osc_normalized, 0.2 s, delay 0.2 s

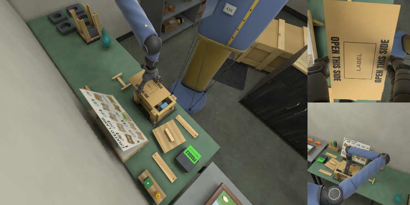R 656 -308 234, 2 -1 -100, -92 39 -2, 152, tips 0 -93 176, 15 93 176, -15 93 176. Base. Camera 1121 -84 1059, -40 -15 -90, -47 88 6

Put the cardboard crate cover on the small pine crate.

[0.005, 0.070, -0.118, 0.000, 0.006, 0.005, -0.97, 0.000, 0.000, 0.000, 0.000, 0.000, 0.000, 0.000, 0.000, 0.000, 0.000, 0.000, 0.000]
